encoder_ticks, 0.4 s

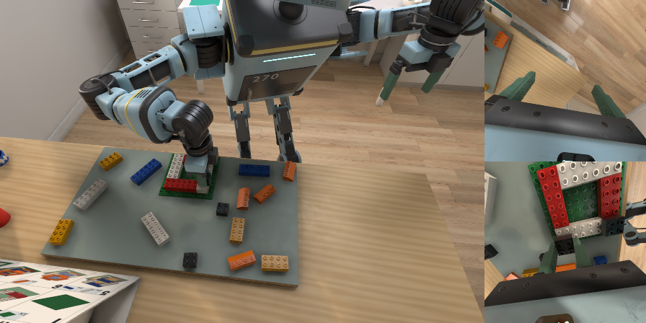R joints 109 67 -70 120 90 -99 -19, 441 -329 84, 0 0 -100, -94 34 0, 30. L joints 150 44 -86 105 117 -106 66, 447 205 280, 0 0 -100, 0 100 0, 110. Torso joints 333. Base. Camera 889 -331 683, -61 15 -77, 24 97 0
3292,2815,1252,3411,3070,918,1836,30,3758,2547,1065,3248,3375,841,2800,110,333,0,0,2048

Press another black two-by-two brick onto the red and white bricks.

3277,2833,1249,3413,3060,931,1817,20,3759,2547,1065,3248,3375,841,2801,110,332,0,0,2048
